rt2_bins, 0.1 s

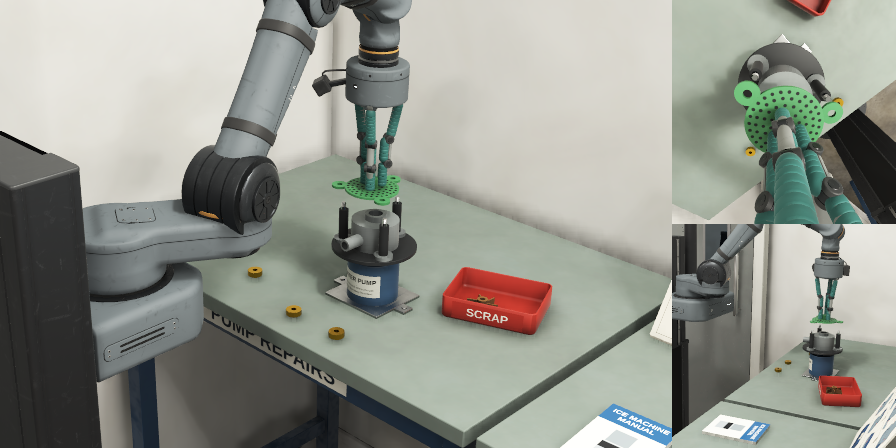R 584 20 216, -1 1 -100, -1 -100 -1, 16. Base. Camera -686 -1116 912, 66 63 -42, 70 -72 2

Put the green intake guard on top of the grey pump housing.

0 128 127 124 128 128 128 232 128 128 128
